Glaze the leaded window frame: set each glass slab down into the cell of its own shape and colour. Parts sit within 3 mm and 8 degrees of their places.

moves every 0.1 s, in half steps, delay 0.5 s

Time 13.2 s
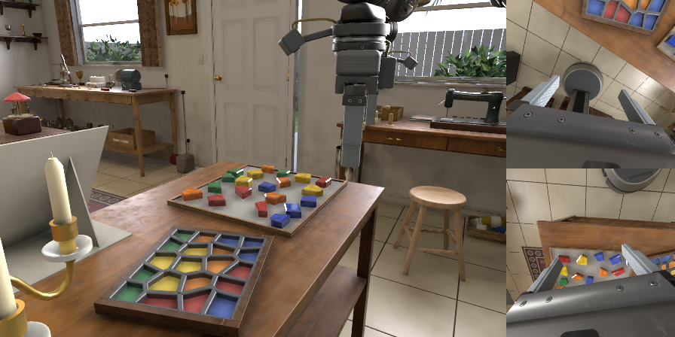C516 R570538481500600500475500403110e630447479 L529531368500600500525500597110e559433312

hold
R500496500 L500496500
R500484500e500484500 L500484500e500486500
R500468500e500468500 L500470500e500468500
R499454498e500456500 L502456499e500456500
R500446497e500452497 L502446499e503452498
R502446499e502450496 L500444500e503452498
R500452500e502454499 L499452498e502454499
R500458500e500456500 L499458498e500456500
R500456500e500456500 L500456500e500456500
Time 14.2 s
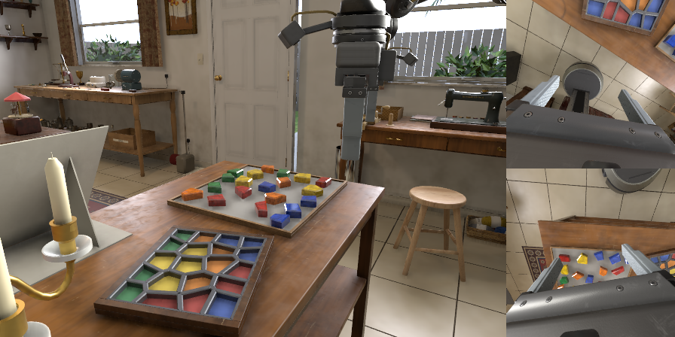C516 R570533481500600500475500403110e630442478 L529526368500600500525500597110e559428312

R500456500e500456500 L500456500e500456500
R500456500e500458500 L502456499e500456500
R502458499e498458501 L502458499e498458501
R502456499e500456500 L500456500e500456500
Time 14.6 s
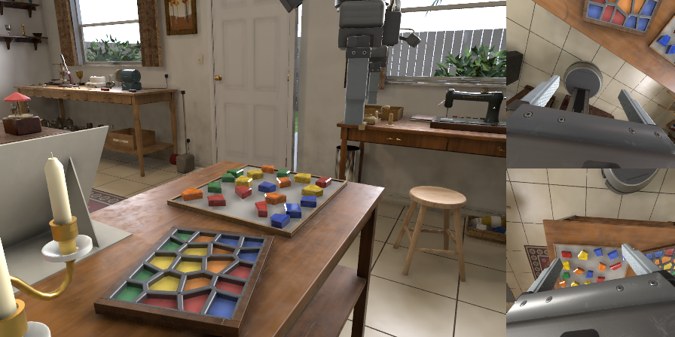C516 R570524481500600500475500403110e631435478 L529517368500600500525500597110e559421312

R500460500e500458503 L500462500e498458501
R500472500e497466505 L500472500e495464504
hold
hold
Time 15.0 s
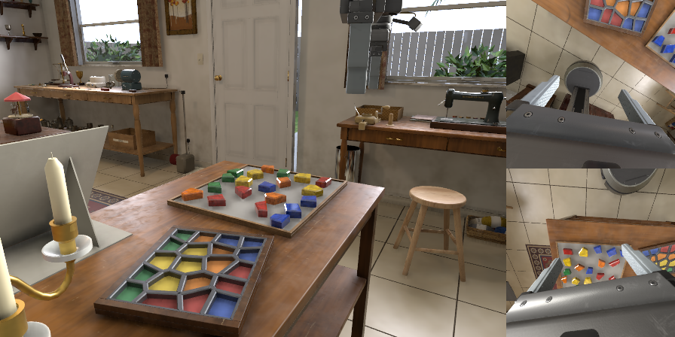C516 R570515481500600500475500403110e631426478 L529508368500600500525500597110e559412312

hold
hold
hold
hold
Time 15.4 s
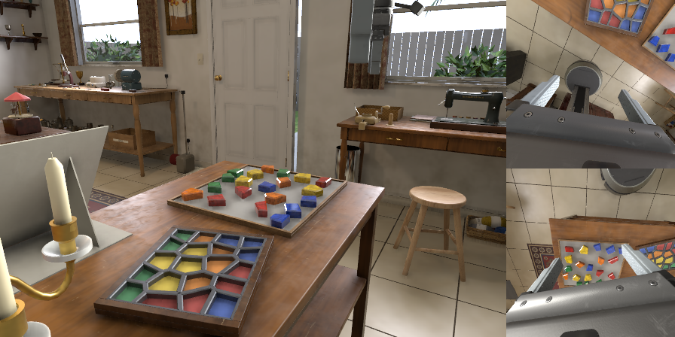C516 R570507481500600500475500403110e630417479 L529500368500600500525500597110e559403312

L500498484500492500500
L503498468500484500500
R499498498 L506500442500476500500e482490441
L510500421500470500500e473492420
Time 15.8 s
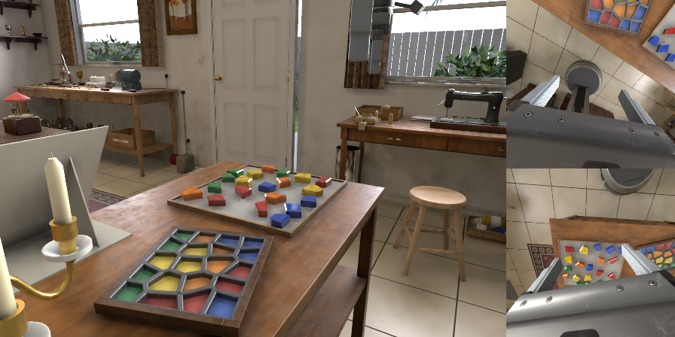C516 R570508481500600500475500403110e630417479 L529500368500600500525500597110e559403312

L512500402502466499500e463498397
L512498392500464500500e463506384
L510498390500464500500e471508385
L511500397500466500500e477512393
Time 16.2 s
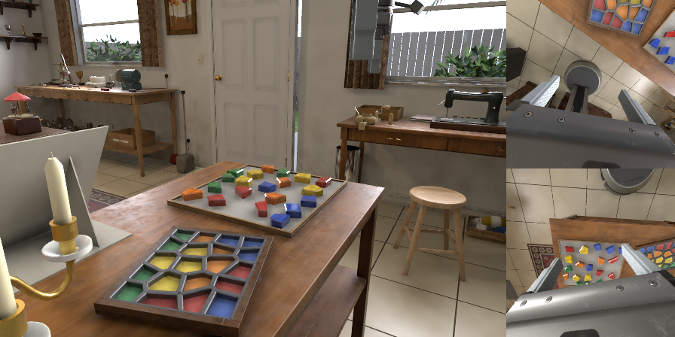C516 R570508481500600500475500403110e630417479 L529500365500600500518500598110e557402307

L510500416500472500500e488510413
L508500438497478500500e498508438
L504498466497486500500
hold
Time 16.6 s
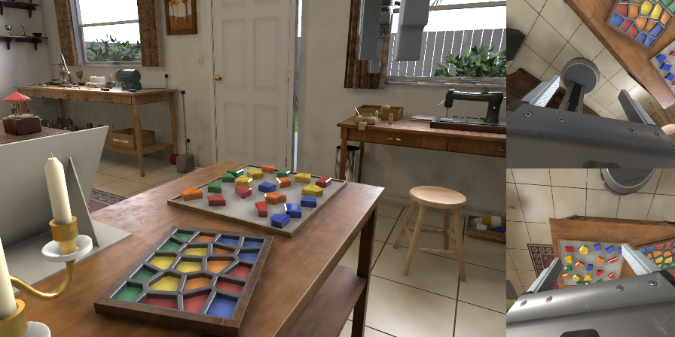C516 R570507481500600500475500403110e630417479 L532500345500600500494500600110e550402284

hold
hold
hold
B500500497
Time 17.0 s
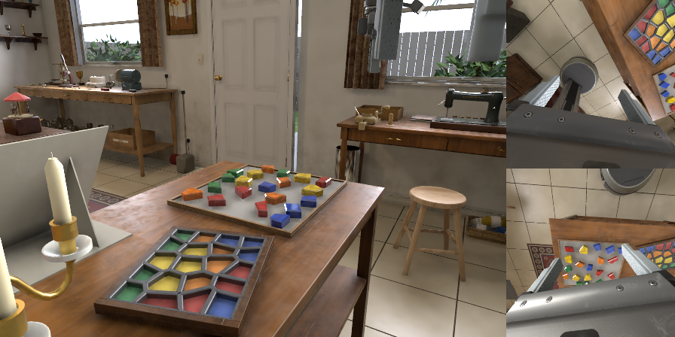C516 R570507481500600500475500403110e630417479 L533500329500600500475500597110e549404270

B500500487
B500500472
R503500503 B500500456
R505502506 L502500506 B500500444
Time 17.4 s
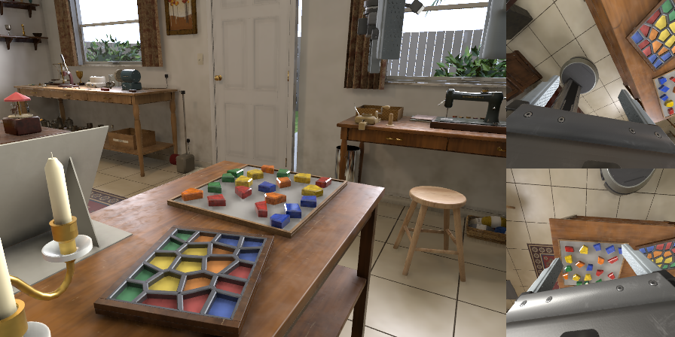C516 R570507481500600500475500403110e630417479 L533500329500600500474500597110e549404271

L503500506500502500500 B500500435
R504500501 B500500428
B500500425
B500500424
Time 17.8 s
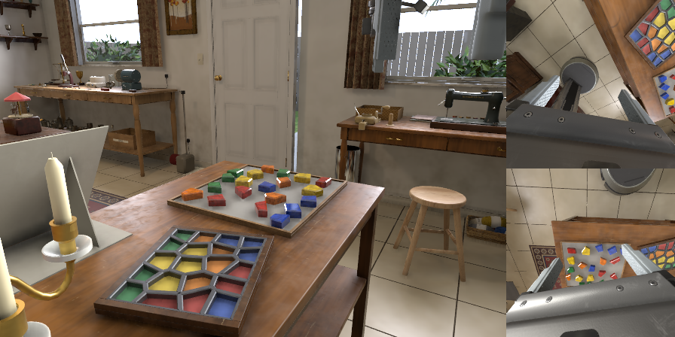C516 R575507483500600500472500404110e635417479 L533500332500600500477500597110e547404274

B500500427
B500500433
B500500441
B500500453
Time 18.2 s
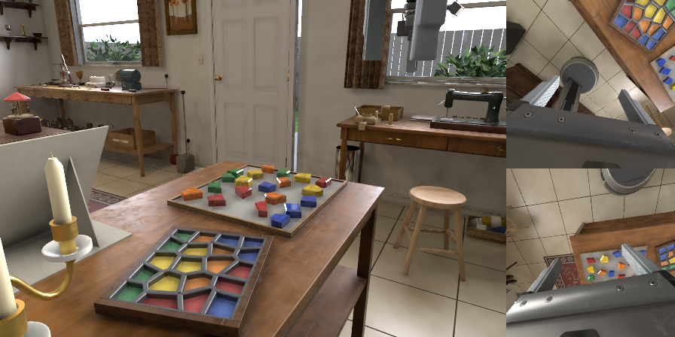C516 R603507493500600500455500411110e661417477 L533500352500600500496500600110e536404292

B500500467
R494498498 L497500497 B500500483
B503500495
L497500497 B513500500
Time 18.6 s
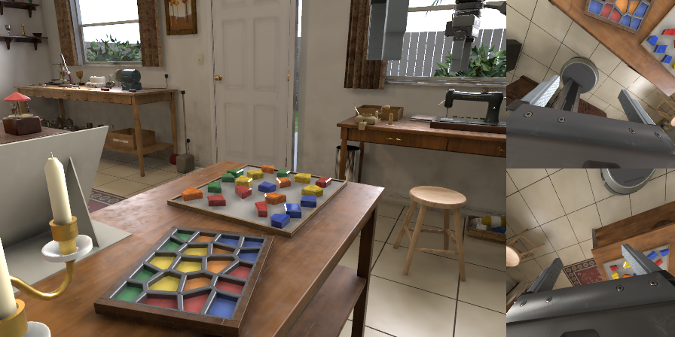C516 R639507497500600500435500424110e695417468 L539500376500600500520500598110e528404319

R496500500 L496500499500498500500 B527500499
B541500498
B552500497
B559500497
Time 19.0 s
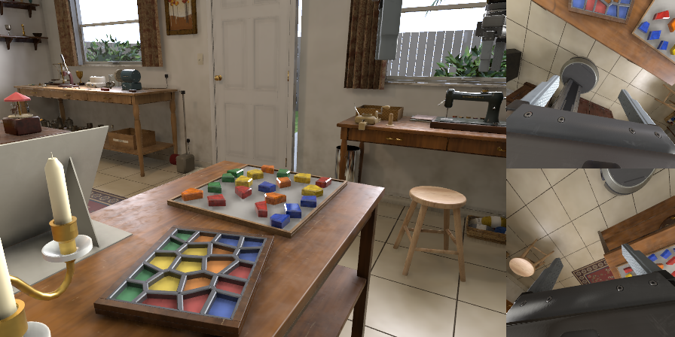C516 R652507497500600500429500429110e702417464 L543500385500600500528500596110e526404327

B563500496
B563500496
B559500496
B552500497
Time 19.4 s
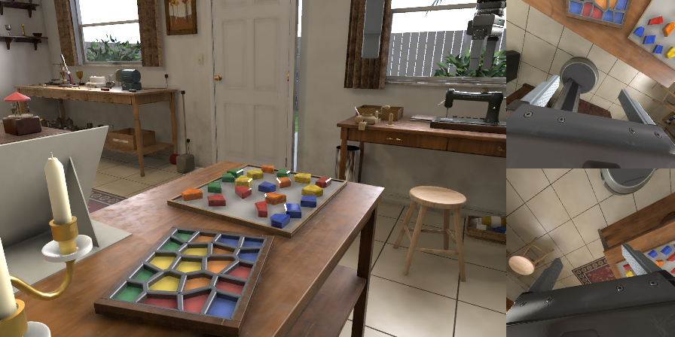C516 R646507502500600500429500430110e696417471 L537499390499600501527500596110e520404333

B542500497
B530500498
B515500499
B504500503
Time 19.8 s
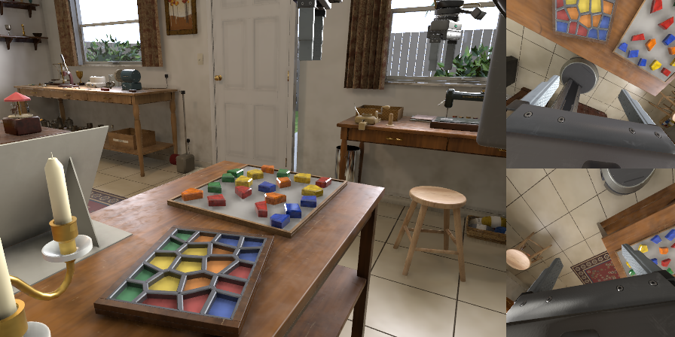C516 R629507522500600500428500430110e679417488 L518500411500600500528500596110e502404353

B499500511
B499500522
R496500500 B499500532
B500500542
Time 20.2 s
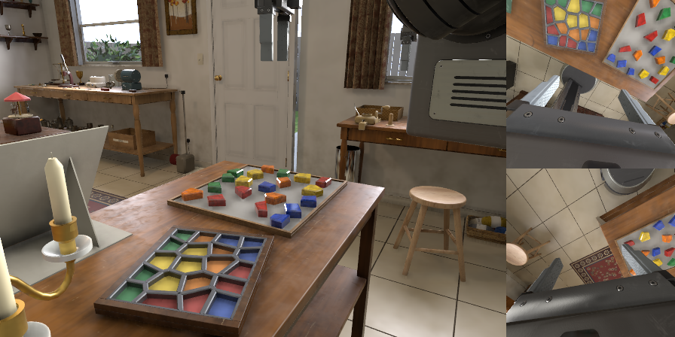C516 R617508535500600500428500431110e667417501 L505500425500600500529500596110e489404367

L493504501 B500500551
L497500497 B501500558
R500496496 L501498494 B500500564
B500500571
